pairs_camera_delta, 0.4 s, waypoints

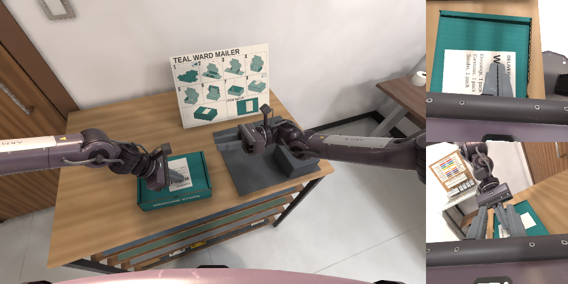R 19 5 600, -98 17 -13, -20 -53 83, 29. L -111 120 663, 55 38 74, 22 79 -57, 0. Base. Head 0 53. Camera 690, 0 -60 -80

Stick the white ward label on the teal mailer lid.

R: position x=-1 y=+0 z=+2 rotation rx=-0.2 ry=+0.1 rz=-0.3 grip=+2 | L: position x=-2 y=-6 z=-1 rotation rx=-0.2 ry=+0.6 rz=+0.2 grip=+5 | base forward=+0 left=+0 turn_left=+0.0 | head pan=-0.1 tilt=-0.1
